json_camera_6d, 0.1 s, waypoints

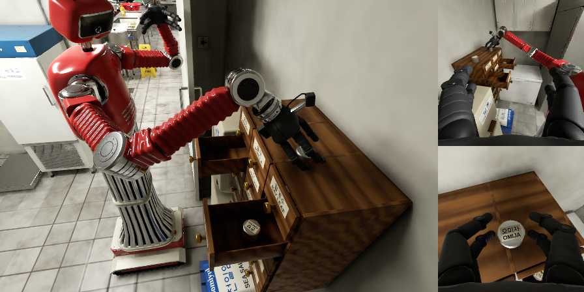R 226 13 529, 73 58 35, -14 64 -76, 62, tips 18 -39 146, 18 39 146, -18 39 146, -18 -38 146. L -237 -495 878, 33 74 -58, -94 22 -26, 126, tips 18 74 147, 18 -74 147, -18 -74 147, -18 74 147. Camera 1848, 3 -76 -64
{"right": {"position": [0.226, 0.013, 0.529], "rotation": [0.664, -0.505, -0.551, -0.142, 0.639, -0.756], "gripper": 0.062, "thumb": [0.018, -0.039, 0.146], "index": [0.018, 0.039, 0.146], "middle": [-0.018, 0.039, 0.146], "ring": [-0.018, -0.038, 0.146]}, "left": {"position": [-0.237, -0.495, 0.878], "rotation": [0.060, -0.632, -0.773, -0.941, 0.224, -0.255], "gripper": 0.126, "thumb": [0.018, 0.074, 0.147], "index": [0.018, -0.074, 0.147], "middle": [-0.018, -0.074, 0.147], "ring": [-0.018, 0.074, 0.147]}}

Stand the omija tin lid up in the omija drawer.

{"right": {"position": [0.226, 0.013, 0.529], "rotation": [0.665, -0.513, -0.543, -0.133, 0.634, -0.762], "gripper": 0.062, "thumb": [0.018, -0.039, 0.146], "index": [0.018, 0.039, 0.147], "middle": [-0.018, 0.039, 0.146], "ring": [-0.018, -0.039, 0.146]}, "left": {"position": [-0.236, -0.495, 0.877], "rotation": [0.059, -0.632, -0.773, -0.941, 0.224, -0.255], "gripper": 0.126, "thumb": [0.018, 0.074, 0.147], "index": [0.018, -0.074, 0.147], "middle": [-0.018, -0.074, 0.147], "ring": [-0.018, 0.074, 0.147]}}
